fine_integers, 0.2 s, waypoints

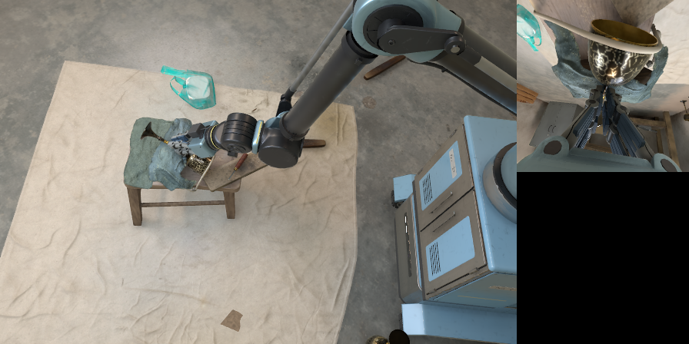R 1089 -123 407, 66 -21 -72, 31 95 0, 8. Camera 899 480 1436, -3 -47 -88, -99 -9 8
108925,-12332,40685,3669,23464,-1491,754

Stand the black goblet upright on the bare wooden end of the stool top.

108723,-12383,40885,2643,23587,-1076,43
